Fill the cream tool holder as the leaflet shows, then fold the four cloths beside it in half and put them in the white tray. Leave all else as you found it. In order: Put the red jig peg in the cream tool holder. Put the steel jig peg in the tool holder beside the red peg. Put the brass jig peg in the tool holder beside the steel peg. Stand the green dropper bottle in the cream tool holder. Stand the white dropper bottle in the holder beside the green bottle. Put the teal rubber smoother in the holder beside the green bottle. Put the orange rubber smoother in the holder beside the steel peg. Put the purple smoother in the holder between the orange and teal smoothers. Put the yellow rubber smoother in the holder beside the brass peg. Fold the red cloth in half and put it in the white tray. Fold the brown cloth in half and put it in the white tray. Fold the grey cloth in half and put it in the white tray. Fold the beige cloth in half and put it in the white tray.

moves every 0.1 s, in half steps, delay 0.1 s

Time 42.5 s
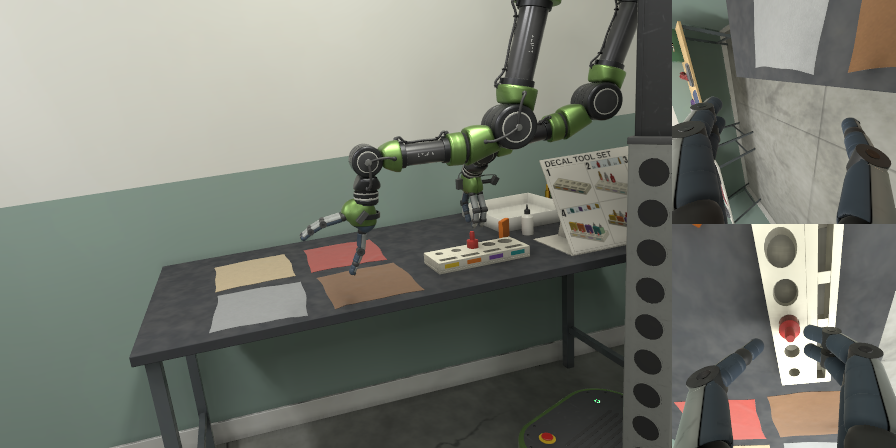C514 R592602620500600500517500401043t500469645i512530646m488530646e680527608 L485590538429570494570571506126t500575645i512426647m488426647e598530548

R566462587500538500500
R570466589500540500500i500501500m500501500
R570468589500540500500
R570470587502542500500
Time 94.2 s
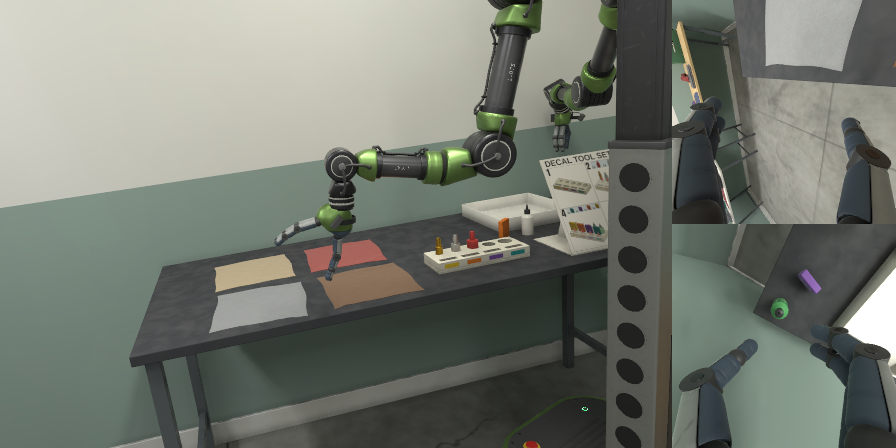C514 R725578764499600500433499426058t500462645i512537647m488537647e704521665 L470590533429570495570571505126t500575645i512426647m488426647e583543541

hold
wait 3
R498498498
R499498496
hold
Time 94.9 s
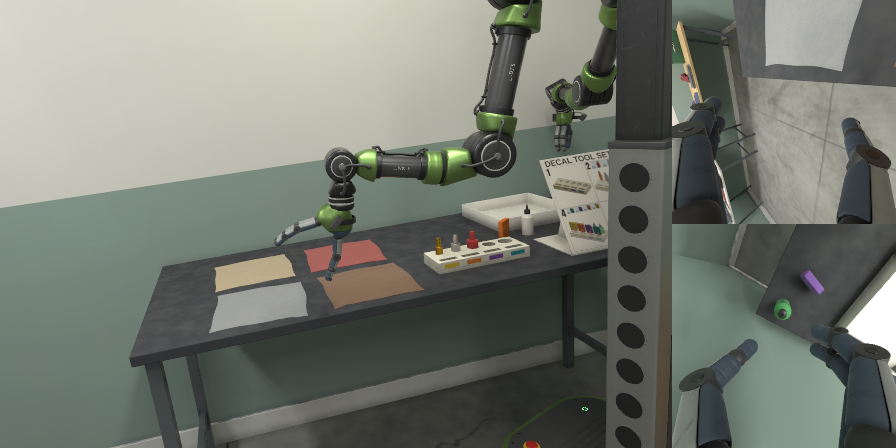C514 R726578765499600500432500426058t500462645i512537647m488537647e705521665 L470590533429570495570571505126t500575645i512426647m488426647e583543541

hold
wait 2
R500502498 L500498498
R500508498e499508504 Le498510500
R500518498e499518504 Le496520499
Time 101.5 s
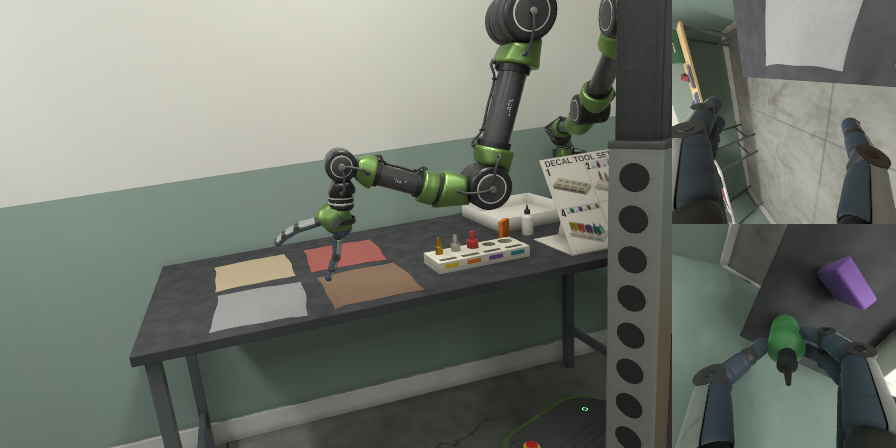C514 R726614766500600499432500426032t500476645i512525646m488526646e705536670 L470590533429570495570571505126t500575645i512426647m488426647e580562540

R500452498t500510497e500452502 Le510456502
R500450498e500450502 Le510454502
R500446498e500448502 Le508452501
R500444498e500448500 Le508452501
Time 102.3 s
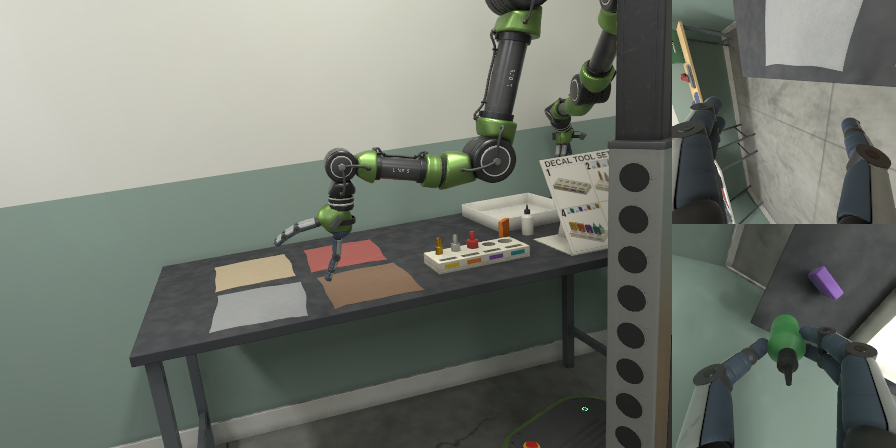C514 R726596766500600499432500426032t500476645i512525646m488526647e705520670 L470590533429570495570571505126t500575645i512426647m488426647e583546541

R500448498e500446502 Le502450500
R500452498e499446504 Le500450500
R500456498e501444504 Le498450500
R500460498e501450504 L502498498e498454500
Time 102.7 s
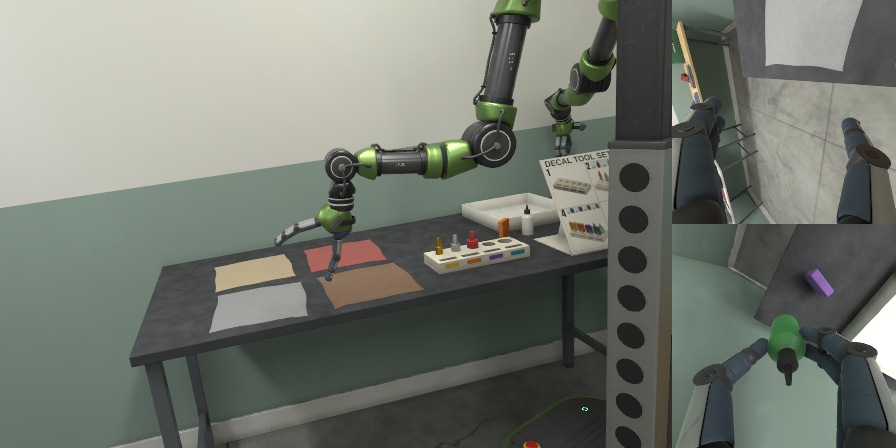C514 R726588766500600499432500426032t500476645i512525646m488526647e705511669 L470590533429570495570571505126t500575645i512426647m488426647e583538541

R500466498e499458504 Le498462500
R501474496e500470502 Le498472500
R500480498e500478502 L500498498
R500486498e500486502
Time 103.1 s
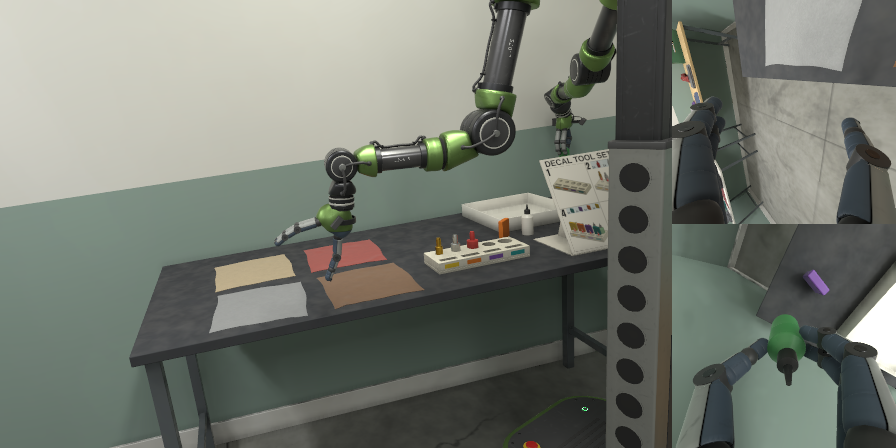C514 R726582766500600500432500426032t500476645i512525646m488526647e705504670 L470590533429570495570571505126t500575645i512426647m488426647e583531541

hold
hold
hold
R486496487500498500500
R466494473500496500500
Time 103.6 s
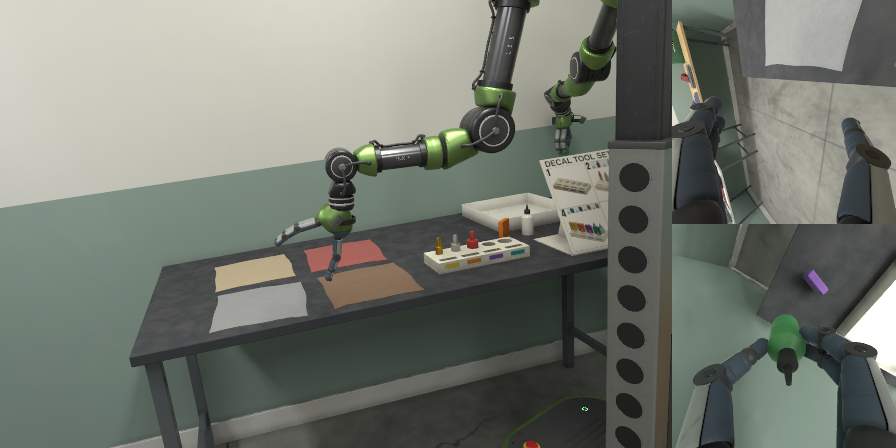C514 R726582766500600499432500426032t500476645i512525646m488526647e705502670 L470590533429570495570571505126t500575645i512426647m488426647e583530541

R445494457
R428494448502494500500
R418494440502494500500
R408494434500492500500
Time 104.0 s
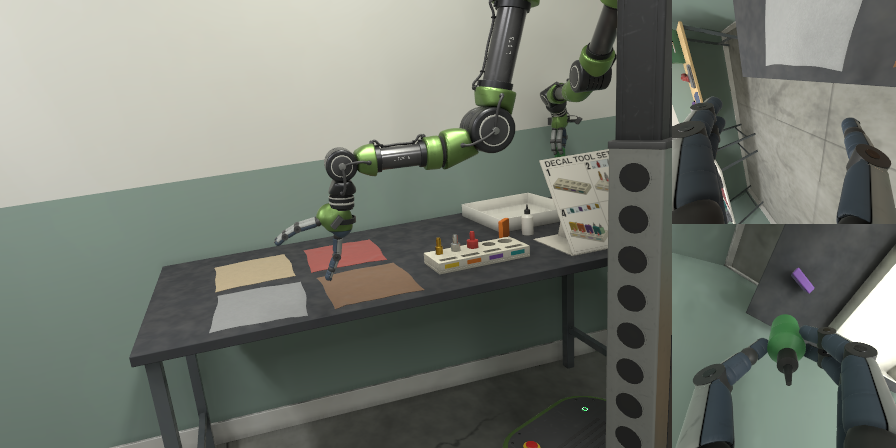C514 R718581760500600500434500425032t500476645i512525646m488526647e701510662 L470590533429570495570571505126t500575645i512426647m488426647e583530541

R407494432500492500500
R405494433
R407496434500494502500
R407496434500494502500t500509498i500492498m500490498
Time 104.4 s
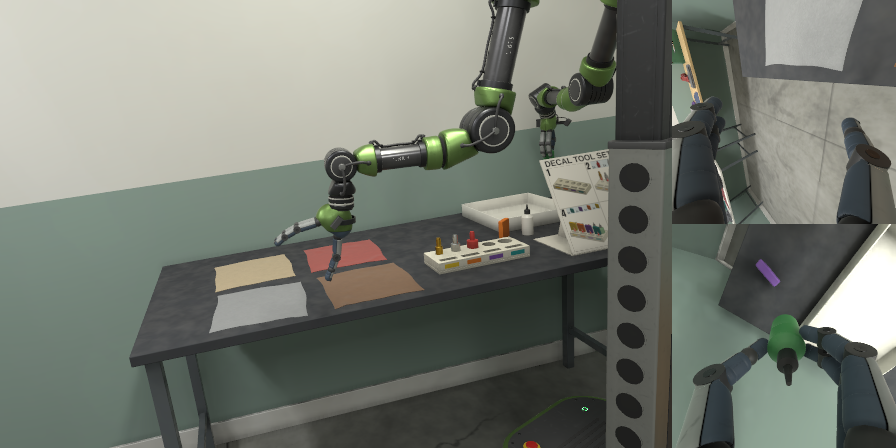C514 R702580749501600501437501422032t500476645i512525646m488526647e695519649 L470590533429570495570571505126t500575645i512426647m488426647e583530541

R407496432498492502500
R407494432498492500500
R407494434500492500500
R407494434500492500500
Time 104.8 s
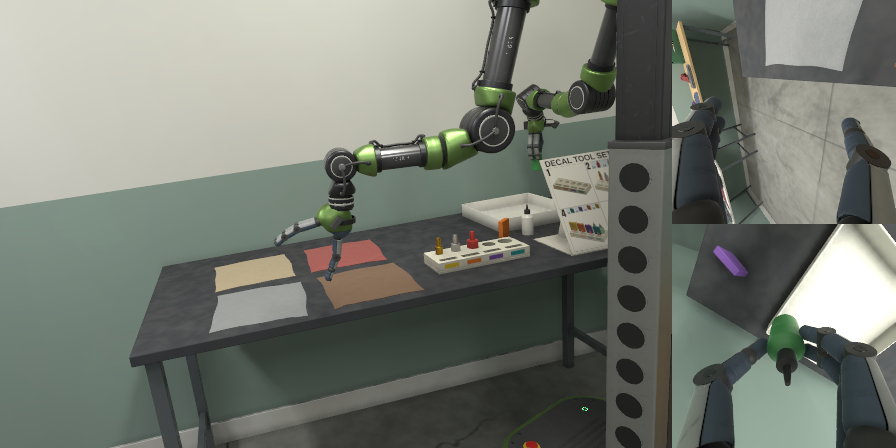C514 R685580738500600500441500419032t500476645i512524646m488526647e691524638 L470590533429570495570571505126t500575645i512426647m488426647e583530541

R407494434500492502500
R407496432500492502500
R410498428500492502500
R414498425500490502500
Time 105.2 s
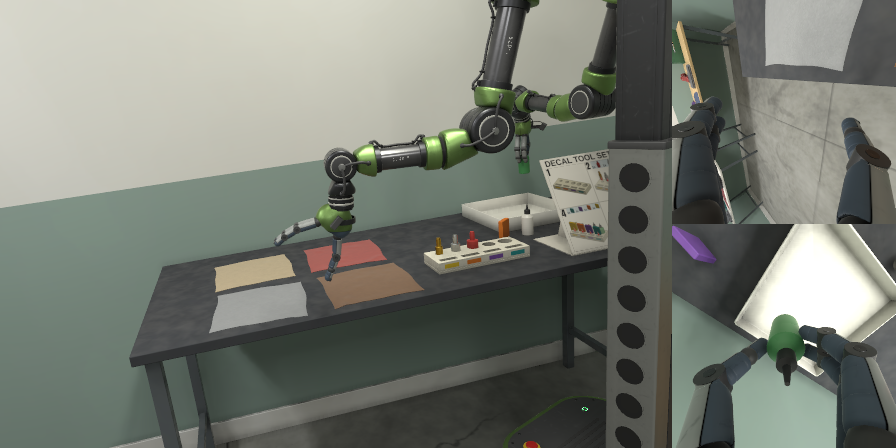C514 R669579726500600501445501417032t500475645i512524646m488526647e688527630 L470590533429570495570571505126t500575645i512426647m488426647e583530541

R420498418498488500500
R427500413498486500500
R432502408500482500500
R436504405500480502500 L502498498
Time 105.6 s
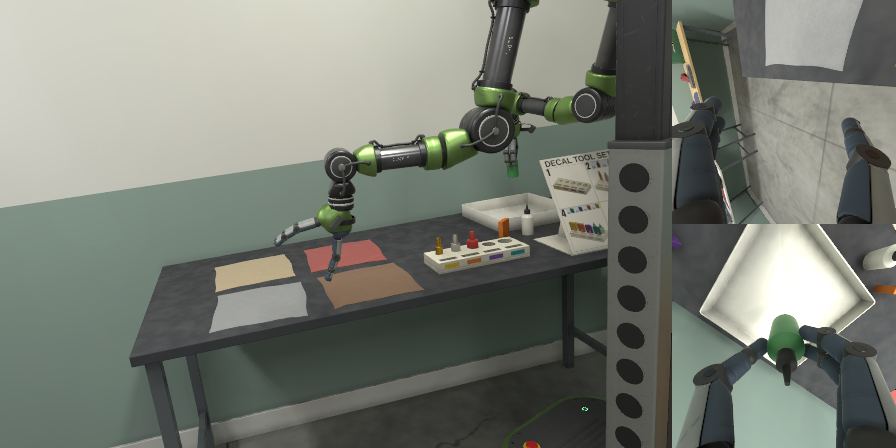C514 R654579713501600501450501413032t500475645i512524646m488526647e687529621 L470590533429570495570571505126t500575645i512426647m488426647e583530541

R439504403500480502500
R439504403498480502500
R439504403498480502500
R439504403498480502500
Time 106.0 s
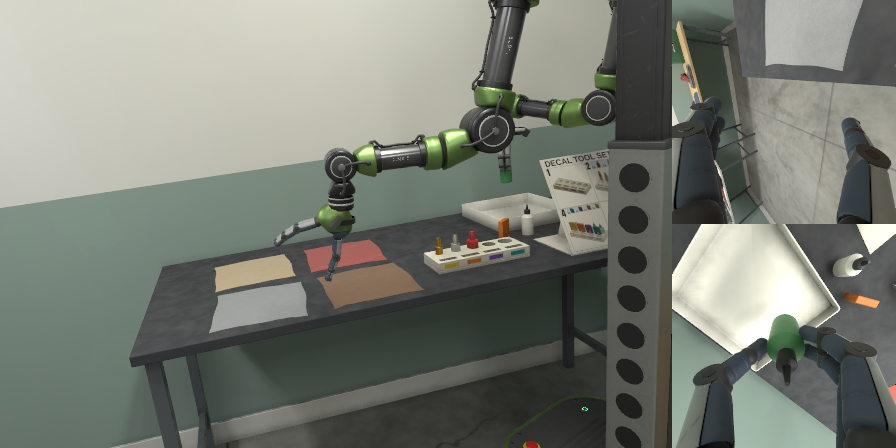C514 R642580696500600501461501408032t500475645i512524646m488526647e689531612 L470590533429570495570571505126t500575645i512426647m488426647e583530541

R441504404500480500500
R441504404500480500500
R441504402500480500500
R439504403498480502500
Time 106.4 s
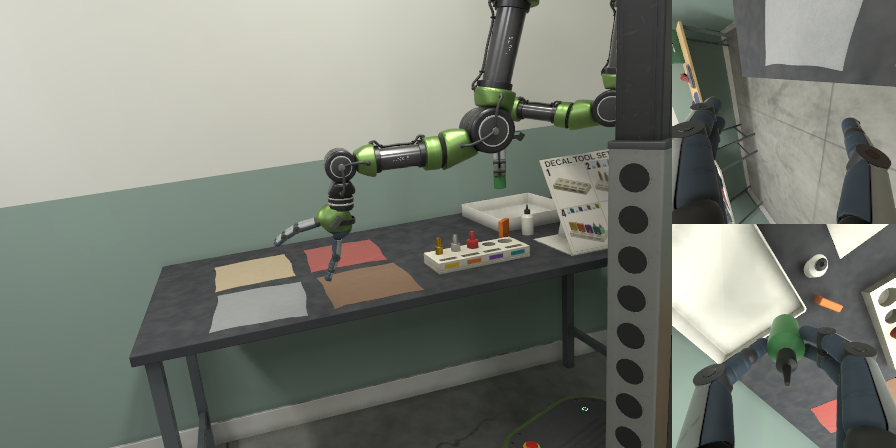C514 R631581679501600501472501404032t500475645i512524646m488526647e692532606 L470590533429570495570571505126t500575645i512426647m488426647e583529541

R439504403498480502500
R439504403498480502500
R443506402500478502500
R450508399500478502500
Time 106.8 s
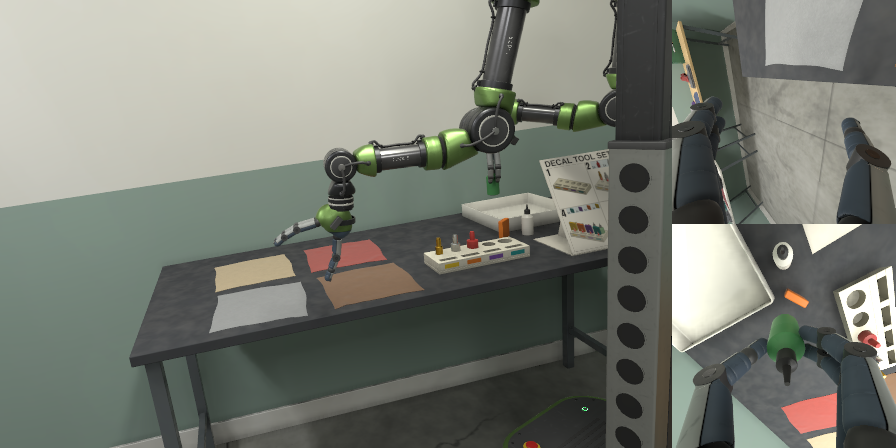C514 R620582663500600501484501401032t500475645i512524646m488526647e693532604 L470590533429570495570571505126t500575645i512426647m488426647e583529541

R463514395498476502500
R477520392498472500500
R500528392498470500500
R516534393500468500500
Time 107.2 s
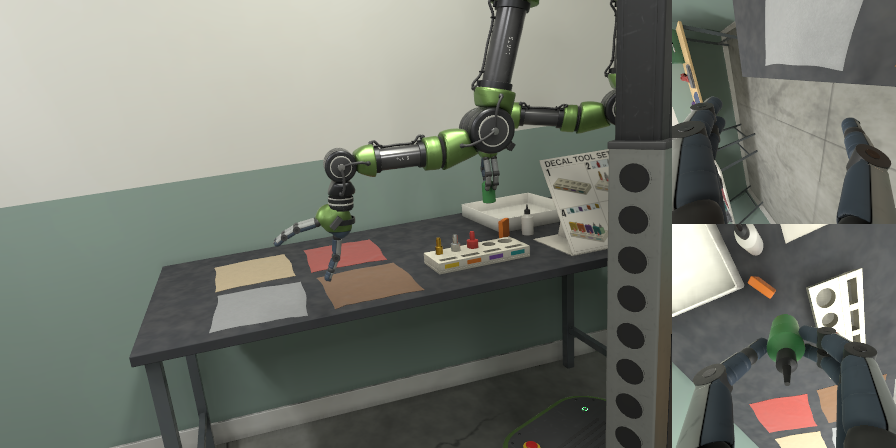C514 R612584645500600501499501400032t500475645i512524646m488526647e695532602 L470590533429570495570571505126t500575645i512426647m488426647e583529541

R527544399498470502500
R529556410498472502500
R522570437498480502500
R514576466
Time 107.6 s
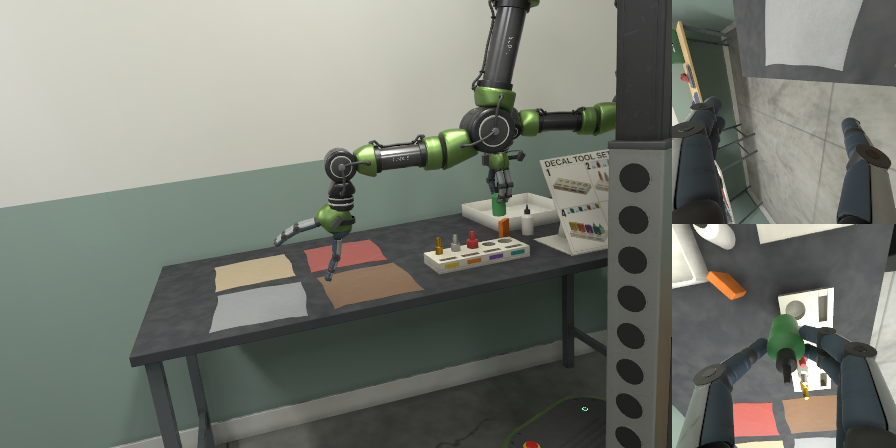C514 R615591627500600501517501401032t500475645i512524646m488526647e704532601 L470590533429570495570571505126t500575645i512426647m488426647e583530541

R506566487
R503550496500498500500
R502530498
hold
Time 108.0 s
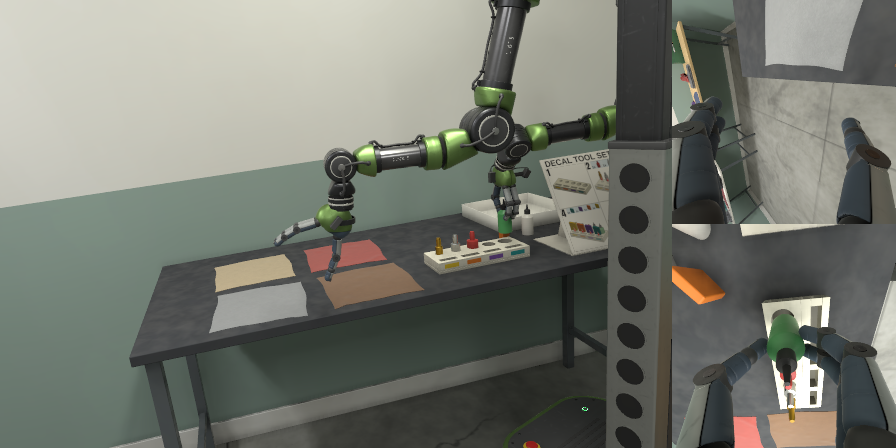C514 R617603622500600500522500402032t500475645i512524646m488526647e705532601 L470590533429570495570571505126t500575645i512426647m488426647e583529541

hold
hold
hold
hold
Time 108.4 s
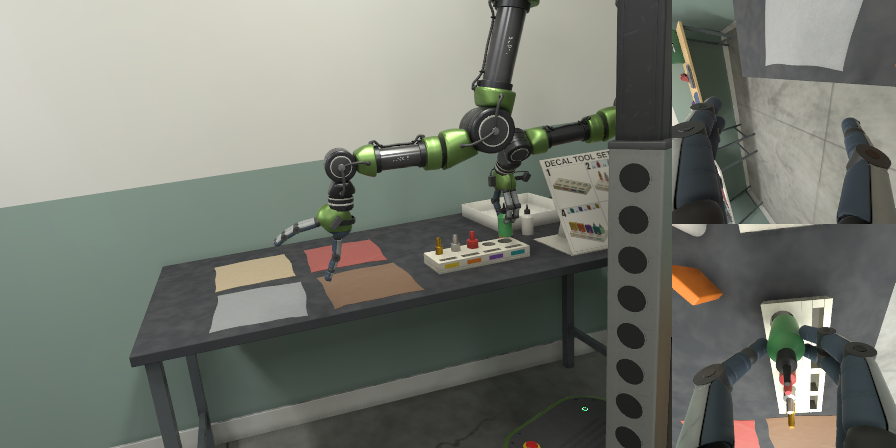C514 R617605622500600501522501403032t500475645i512524646m488526647e705532601 L470590533429570495570571505126t500575645i512426647m488426647e583529541

hold
R504498501
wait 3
R504504501498500502500
R504510503497500504500
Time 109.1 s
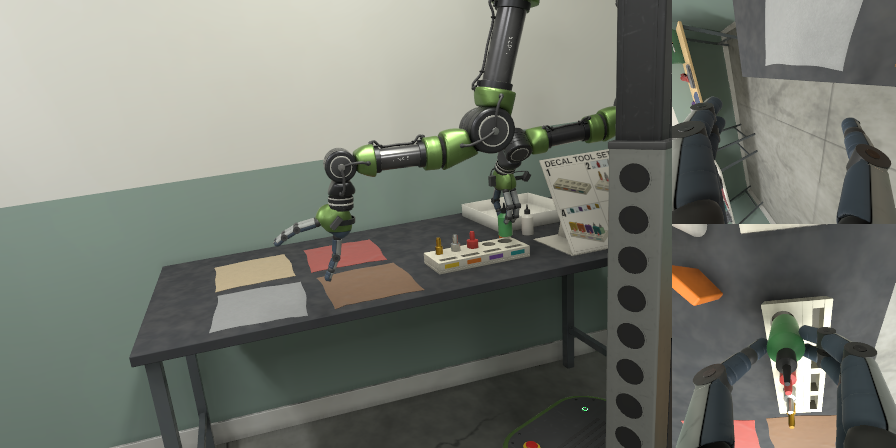C514 R617605623500600501522501403032t500475645i512524646m488526647e705532601 L470590533429570495570571505126t500575645i512426647m488426647e583529541

R505516505497500506500
R505518505499500506500
R506516503499500506500
R504512503499500506500
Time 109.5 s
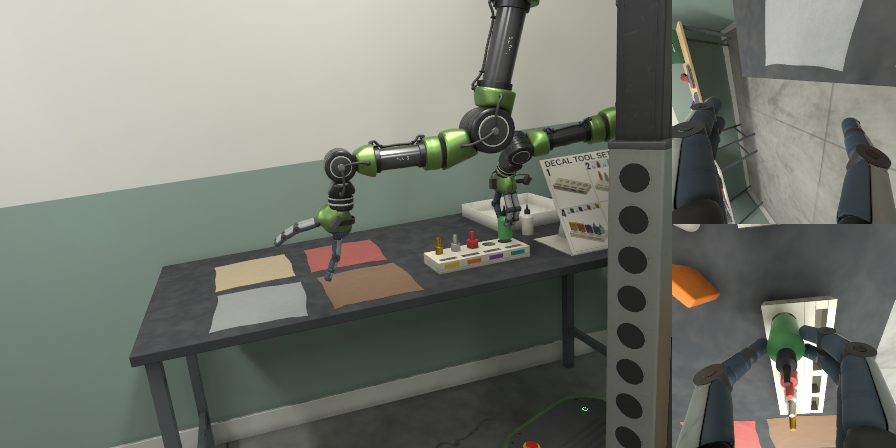C514 R617608623498600499522500403032t500475645i512524646m488526647e706532601 L470590533429570495570571505126t500575645i512426647m488426647e583529541

hold
hold
hold
R502502500
R502504500
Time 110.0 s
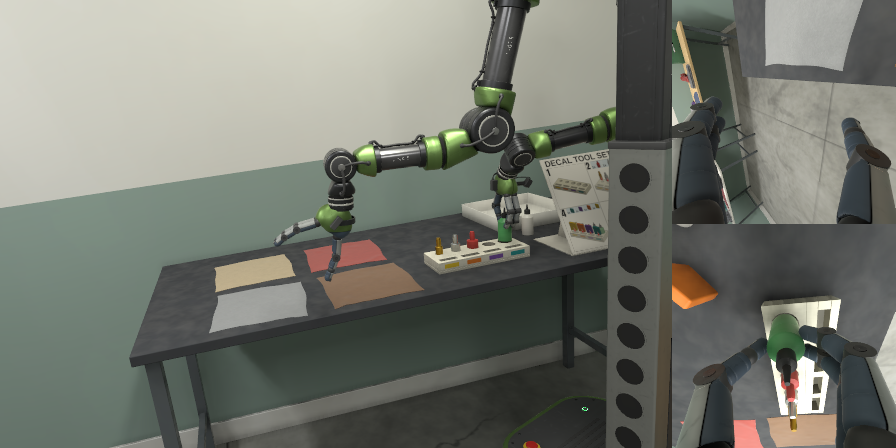C514 R617609624496600498522500403032t500475645i512524646m488526647e707532601 L470590533429570495570571505126t500575645i512426647m488426647e583529541

R502508500
R502508498
R502512498
R502514498
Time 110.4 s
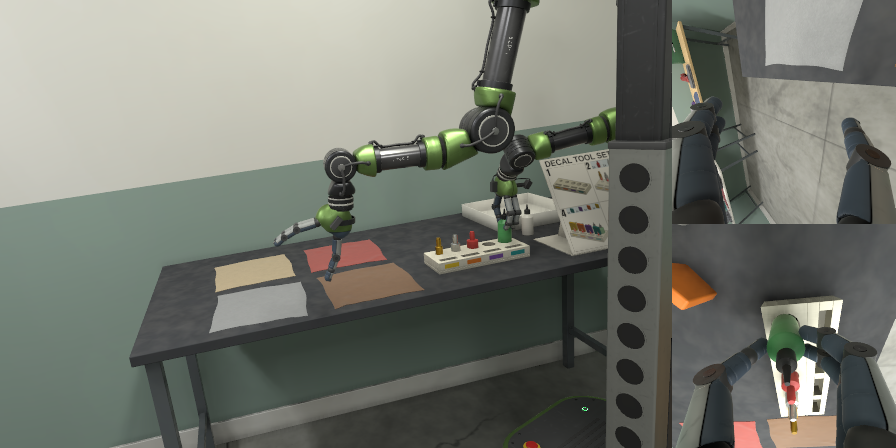C514 R617611624496600499522500403032t500475645i512524646m488526647e707532601 L470590533429570495570571505126t500575645i512426647m488426647e583529541

R502518500
R504518501
R502518500
R504516499
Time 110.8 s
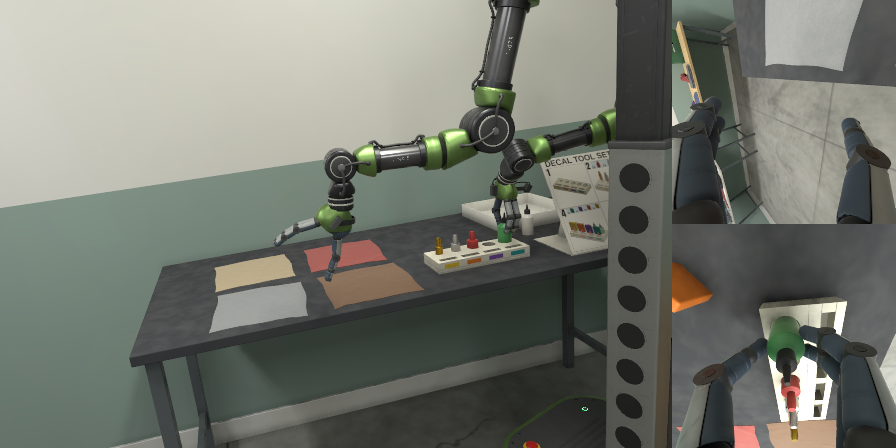C514 R617614624496600498522500403032t500475645i512524646m488526647e706532601 L470590533429570495570571505126t500575645i512426647m488426647e583529541

R502514498
R502510498
hold
hold
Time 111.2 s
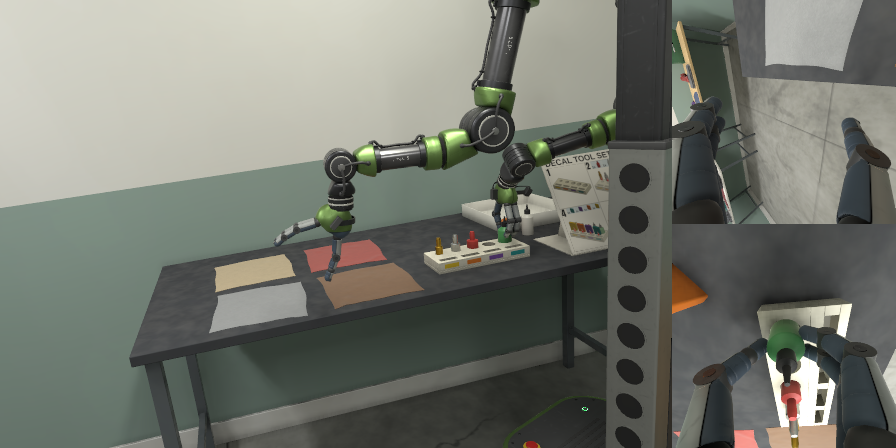C514 R617616624495600499522500403032t500475645i512524646m488526647e705532601 L470590533429570495570571505126t500575645i512426647m488426647e583529541

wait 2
R504500501t500507499i500495499m500493498
Rt500502499i500498499m500497499
Rt500499500i500501500m500501500
Rt500498500i500502500m500502500
Rt500497500i500503500m500503500
Rt500496500i500504500m500504500
Rt500492500i500508500m500507500
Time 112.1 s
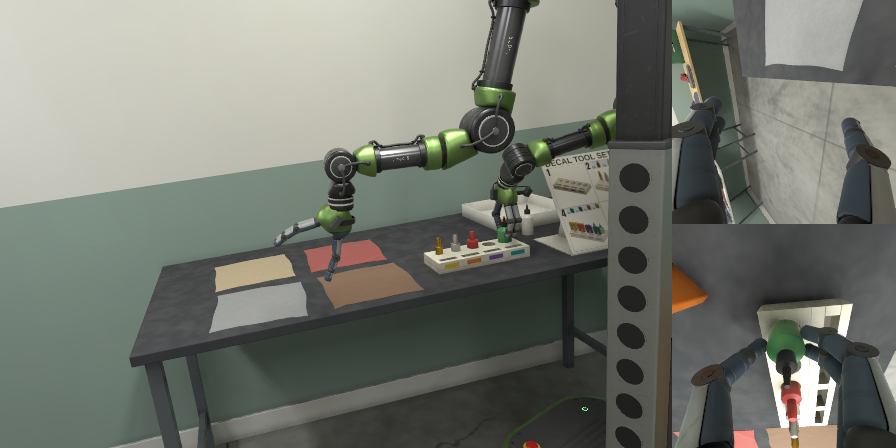C514 R617617624496600499522500403037t500473646i512526646m488528647e705532601 L470590533429570495570571505126t500575645i512426647m488426647e583529541

Rm500505500
R502498498
hold
hold
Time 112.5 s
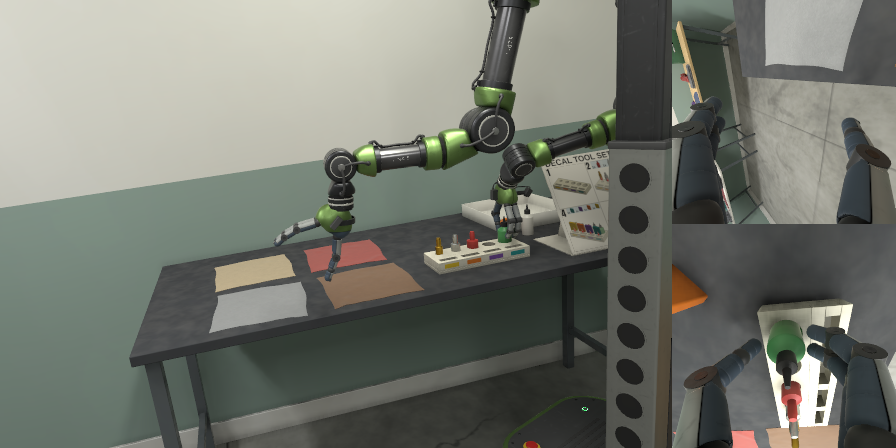C514 R617617624496600499522500403050t500466645i512533646m488533647e705532601 L470590533429570495570571505126t500575645i512426647m488426647e583529541

hold
R502480500
R502460500500500498500
R500434498501500496500
R502418500501502494500
